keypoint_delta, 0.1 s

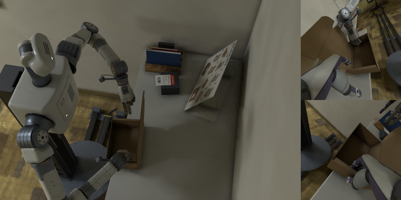R -200 1755 680, -1 98 -18, 9 18 98, 7, tips 15 34 124, 20 56 124, 4 56 123, -12 58 120, -28 56 110. L -180 1626 973, 0 100 0, -31 0 95, 89, tips 15 5 124, 24 -98 127, 6 -101 125, -10 -40 67, -21 -39 60. Camera 1793, -2 85 52, 100 3 0

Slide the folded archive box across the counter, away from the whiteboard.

R519503494497501504497499490t504529487i501487494m501493497r500500500l500500500 L520477528485500473512500529t500488500i500507499m500512500r500500499l500500499
